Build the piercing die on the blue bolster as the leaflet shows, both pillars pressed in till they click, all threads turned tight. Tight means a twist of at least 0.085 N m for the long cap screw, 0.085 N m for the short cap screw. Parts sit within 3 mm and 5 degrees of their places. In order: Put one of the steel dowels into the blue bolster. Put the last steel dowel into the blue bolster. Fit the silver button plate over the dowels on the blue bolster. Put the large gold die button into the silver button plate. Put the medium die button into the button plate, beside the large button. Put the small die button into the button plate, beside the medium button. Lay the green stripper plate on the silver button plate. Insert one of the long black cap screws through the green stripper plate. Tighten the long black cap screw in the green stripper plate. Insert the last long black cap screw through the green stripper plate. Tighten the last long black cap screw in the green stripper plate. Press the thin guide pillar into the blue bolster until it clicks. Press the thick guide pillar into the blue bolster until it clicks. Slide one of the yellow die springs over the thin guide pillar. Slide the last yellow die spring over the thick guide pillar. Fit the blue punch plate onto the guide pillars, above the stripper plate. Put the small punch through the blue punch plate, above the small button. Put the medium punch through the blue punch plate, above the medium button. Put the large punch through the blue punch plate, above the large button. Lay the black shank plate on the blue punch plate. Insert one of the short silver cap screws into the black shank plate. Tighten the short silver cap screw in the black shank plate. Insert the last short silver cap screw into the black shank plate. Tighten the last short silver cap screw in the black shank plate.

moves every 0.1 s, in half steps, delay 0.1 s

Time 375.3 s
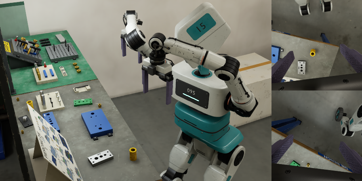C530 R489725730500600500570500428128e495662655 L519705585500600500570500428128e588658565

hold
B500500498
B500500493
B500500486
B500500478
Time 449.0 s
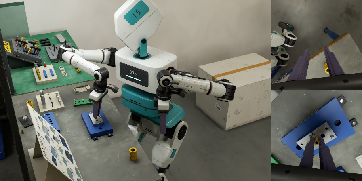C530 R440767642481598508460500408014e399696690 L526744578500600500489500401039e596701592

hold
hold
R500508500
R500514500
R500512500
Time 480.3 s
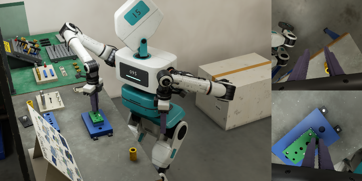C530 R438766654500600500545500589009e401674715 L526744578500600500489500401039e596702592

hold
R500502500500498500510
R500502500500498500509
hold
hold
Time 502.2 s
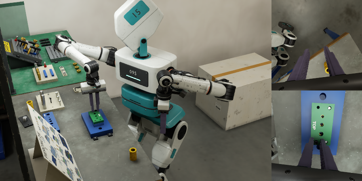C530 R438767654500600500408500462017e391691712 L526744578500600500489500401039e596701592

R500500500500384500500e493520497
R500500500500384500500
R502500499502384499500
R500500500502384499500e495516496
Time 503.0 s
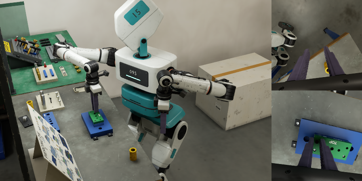C530 R438766654500600500554500416017e388701711 L526744578500600500489500401039e596701592

R500500500500382500500
R500500500500382500500
R500500500500384500500e500514493
R500500500500384500500
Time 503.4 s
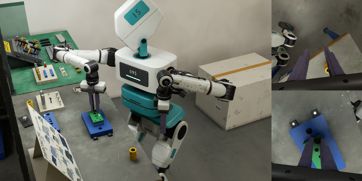C530 R438766654501600500599499489017e387705710 L526744578500600500489500401039e596701592

R500500500500392500483
R500500500500434500500
R500500500498476501500
hold
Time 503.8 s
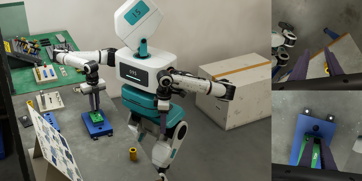C530 R438766654500600500587500549017e387708709 L526744578500600500489500401039e596701592

hold
hold
R499500498501508502500
R499500498501550502500e503484501
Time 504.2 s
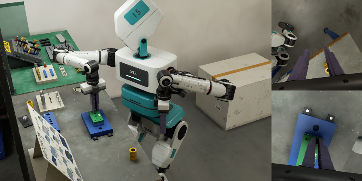C530 R438766654500600500587500549008e387708709 L526744578500600500489500401039e596701592

R499500498500594500500
R499500498498612501500
R499500498498616501500e502480506
R499500498500616500500
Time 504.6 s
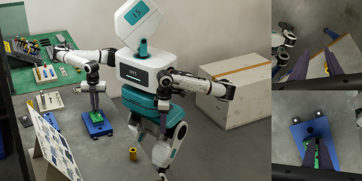C530 R438766654500600500599500483008e387706709 L526744578500600500489500401039e596701592

R499500498500616500500
R499500498500618500500e503480508
R499500498498618501500
R497500499498616501500
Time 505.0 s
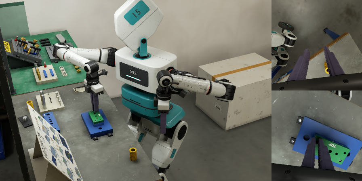C530 R438766654500600500550500413008e388701710 L526744578500600500489500401039e596701592

R497500499500616500500e506478506
R497500499500618500500
R497500499501618502500
R497500499501616502500e507478503
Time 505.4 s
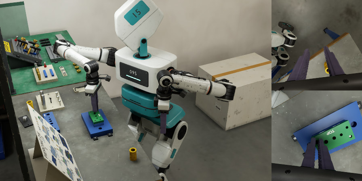C530 R438766654500600500466500406008e389697711 L526744578500600500489500401039e596701592

R497500499500616500500
R498500501500618500500e509474506
R498500501501618502500
R499500498501618502500
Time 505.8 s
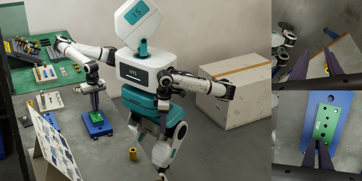C530 R438766655500600500406500466008e390692712 L526744578500600500489500401039e596701592

R499500498498616501500e512474504
R499500498498616501500
R497500499500618500500
R498500501500618500500e516470506
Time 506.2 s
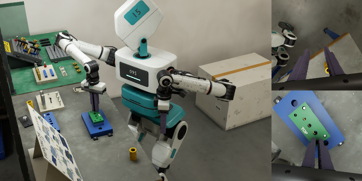C530 R438766654500600500414500550008e393687713 L526744578500600500489500401039e596701592

R498500501500618500500
R499498503501618502500
R500498500501616502500
R500498500500616500500e523466501
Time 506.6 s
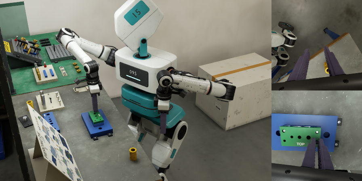C530 R438766654500600500484500599008e396681714 L526744578500600500489500401039e596701592

R500500500500610500500
R500500500500570500500
hold
hold
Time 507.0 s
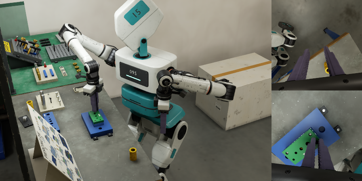C530 R438766654500600500545500589008e400675715 L526744578500600500489500401039e596701592

R500498500500500500500
R500498500500500500510
R500498500500500500509
hold
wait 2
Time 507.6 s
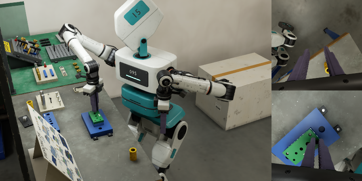C530 R438766654500600500546500589018e400675715 L526744578500600500489500401039e596701592

hold
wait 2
R500496500
R497488502500496500509
R479480512500480500500
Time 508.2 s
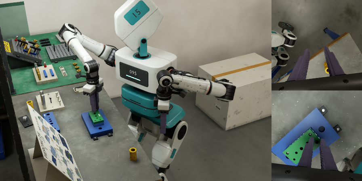C530 R438765654500600500545500589017e400675715 L526744578500600500489500401039e596701592

R460476522500462500500
R441482535500444500500
R430490540500432500500
R427496542500428500500
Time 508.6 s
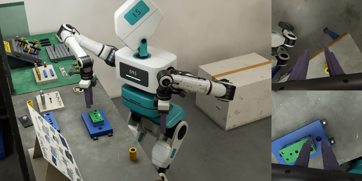C530 R428761660500600499514501599026e395679724 L526744578500600500489500401039e596701592

R425498543501428502500e480542567
R425498543501428502500e488538564
R427496542501428502500
R425496543501428502500
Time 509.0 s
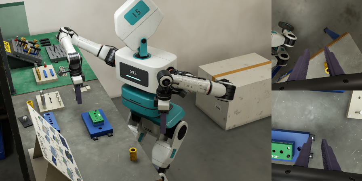C530 R412760669501600499461501592026e390689740 L526744578500600500489500401039e596701592

R425496543501428502500
R427498542501428502500
R426496540501428502500
R424496542501426502500
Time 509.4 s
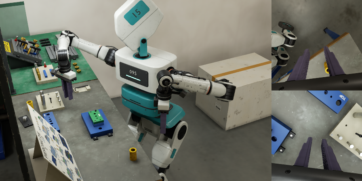C530 R396760679500600500419501559026e389699752 L526744578500600500489500401039e596701592

R425496543501426502500e507524536
R425498543501428502500e508522533
R427498542501428502500e507520529
R429506541501428502500
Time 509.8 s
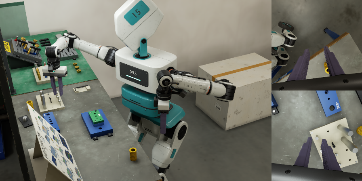C530 R379759688500600500400500508026e391705761 L526744578500600500489500401039e596701592

R432514539501434502500
R451524528501452502500
R472530516500472500500
R489520505500488500500
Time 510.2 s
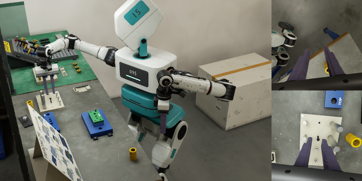C530 R367763695500600500406500466026e392710765 L526744578500600500489500401039e596701592

R497506502
R500500500501500502500
hold
R502502499
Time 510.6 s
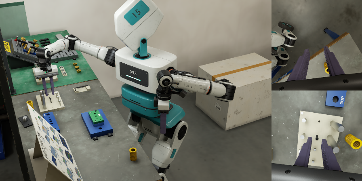C530 R366764696500600500407500464026e392711765 L526744578500600500489500401039e596701592

R501514497
R501528497
R499532498
R500528500
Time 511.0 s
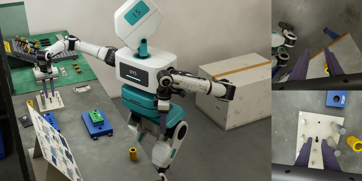C530 R366768696500600500407500464026e392711765 L526744578500600500489500401039e596701592

R500516500
hold
hold
R500500500500500500474
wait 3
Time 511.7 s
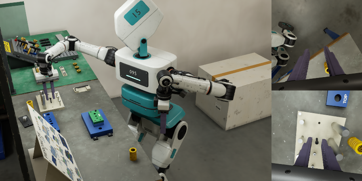C530 R366771696500600500407500464026e392712766 L526744578500600500489500401039e596701592

hold
hold
hold
hold
R500486500
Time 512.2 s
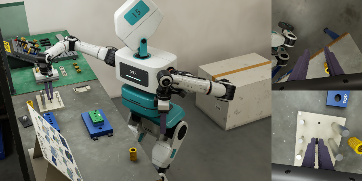C530 R366771696500600500407500464008e392712766 L526744578500600500489500401039e596701592

R500472500
R500460500
R502456496500498500500
R515444487500486500500
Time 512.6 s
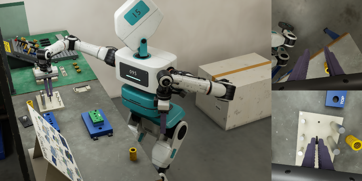C530 R366765696500600500407500464008e392711765 L526744578500600500489500401039e596701592

R530438477500470500500e497468481
R551452461500450500500e495462472
R568472447502434499500
R576488441502426499500
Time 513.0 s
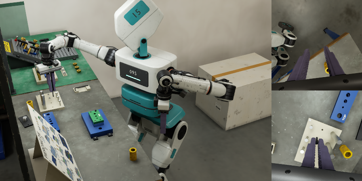C530 R374754689499600500421499439008e391705761 L526744578500600500489500401039e596701592

R576496441499424498500
R576498441499426498500
R576496441499426498500e496468447
R576496441499426498500
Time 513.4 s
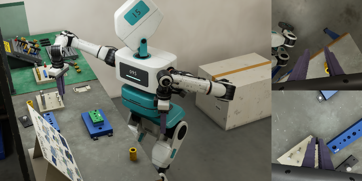C530 R391753676499600500467500406008e389699751 L526744578500600500489500401039e596701592

R576496441499426498500
R576498441501426497500
R576496441499426498500
R574496442499426498500e508476427
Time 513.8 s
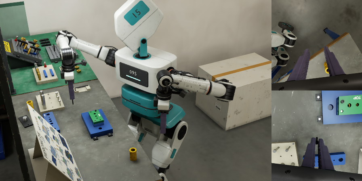C530 R408752663500600501523501403008e388693737 L526744578500600500489500401039e596701592

R574496442500426500500e512476424
R575496440500426500500e515482419
R576498441499426498500e518488420
R576496441499426498500
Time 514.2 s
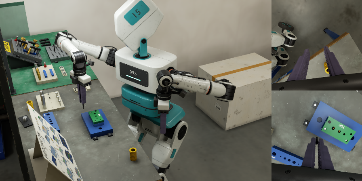C530 R424751650499600501572501430008e391688719 L526744578500600500489500401039e596701592

R574498442499426498500
R574506442499426498500
R569514446499432498500e532506425
R549524462500450500500
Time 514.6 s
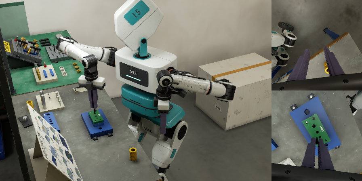C530 R441752638500600501598500479008e397688701 L526744578500600500489500401039e596701592

R527530479498472501500
R510522490497488499500
hold
R500500500
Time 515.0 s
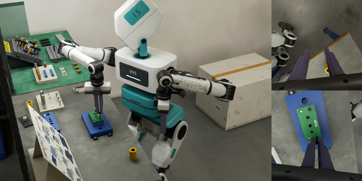C530 R446756633500600500600500498008e400690692 L526744578500600500489500401039e596701592

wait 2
R501502502
R501504502
R501508502
R500510500
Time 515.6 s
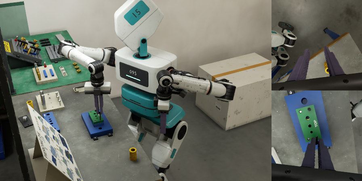C530 R446757633500600500600500498008e400690692 L526744578500600500489500401039e596701592

hold
R500502500
hold
hold
R500514500
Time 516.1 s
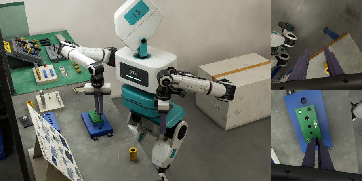C530 R447758634500600500600500498008e400691692 L526744578500600500489500401039e596701592

R500528500
R500532500
R500530500
R500524500
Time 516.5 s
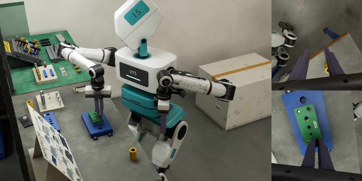C530 R447763633499600500600501498008e399693691 L526744578500600500489500401039e596701592

R500516500
hold
hold
R500504500502548499500e504488502
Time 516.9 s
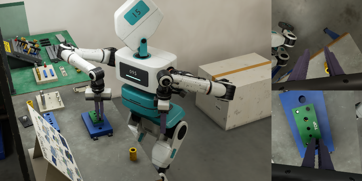C530 R446766634499600500600501498008e399695691 L526744578500600500489500401039e596701592

R500504500500596500500
R500504500500614500500
R500504500500616500500e511474505
R500504500500616500500
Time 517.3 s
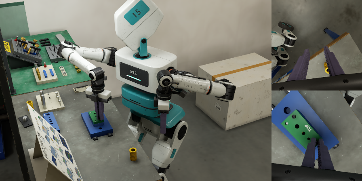C530 R446766634500600500584500445008e400691692 L526744578500600500489500401039e596701592

R500504500500616500500
R500504500500616500500e515470504
R500504500500616500500
R500502500500616500500
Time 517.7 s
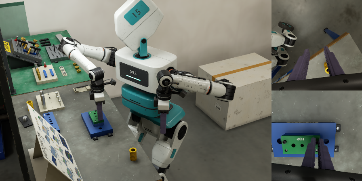C530 R447766633500600500512500401008e403685693 L526744578500600500489500401039e596701592

R498502501500618500500e521468505
R498502501500618500500
R498502501501614502500
R498502501501614502500e530464501
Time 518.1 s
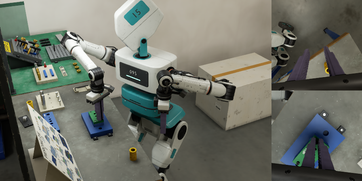C530 R447766633501600500431500427008e406679694 L526744578500600500489500401039e596701592

R498502501501616502500
R498502501501616502500
R498502501501614502500
R499502503501614502500e543462502
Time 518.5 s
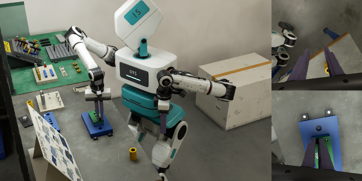C530 R446766633501600500400501505008e413671695 L526744578500600500489500401039e596701592

R499502503501616502500
R499502503501616502500
R499500503501614502500e539474497
R501500502501614502500e525486498
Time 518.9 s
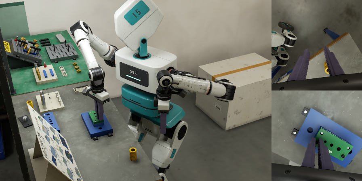C530 R446766633501600500440501580008e421664695 L526744578500600500489500401039e596701592

R501500502501614502500e513494498
R500500500500614500500e502500499
R500500500500608500500e502500499
R500500500500568500500
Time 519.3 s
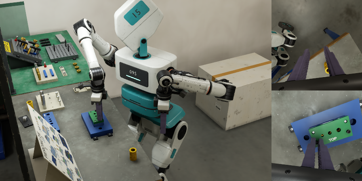C530 R446766633500600500522500598008e425662695 L526744578500600500489500401039e596701592

hold
hold
hold
R500500500500500500510
R500500500500500500509
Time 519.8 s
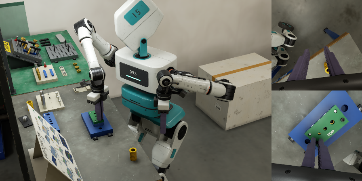C530 R446766633500600500550500587008e426662695 L526744578500600500489500401039e596701592

hold
hold
hold
hold
R500500500500474500500
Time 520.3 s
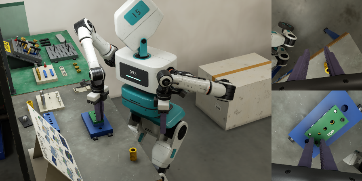C530 R446766633500600500549500587017e426661695 L526744578500600500489500401039e596701592

R500500500500428500500
R500500500502396499500
R500502500502384499500
R500502500500384500500
